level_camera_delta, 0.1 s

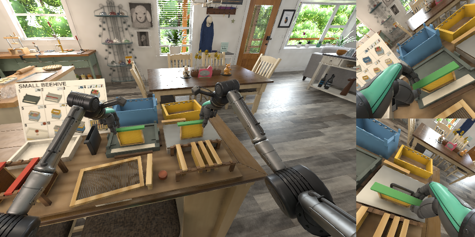R 120 384 533, -14 98 -15, -6 15 99, 1, tips 15 39 124, 24 58 125, 6 52 124, -10 43 56, -22 42 51. L -273 385 488, 7 100 2, 21 1 -98, 14, tips 14 -33 124, 24 -62 124, 6 -63 125, -10 -43 56, -22 -41 51. Base. Head -8 32. Camera 1438, 0 55 83, 100 0 0

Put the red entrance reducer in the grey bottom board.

R499500500500500500499t504516495i497485494m500500500r500500500l500500500 L500500500500500500486t503477491i498514494m500509497r500500500l501501501 B500500500 E500501
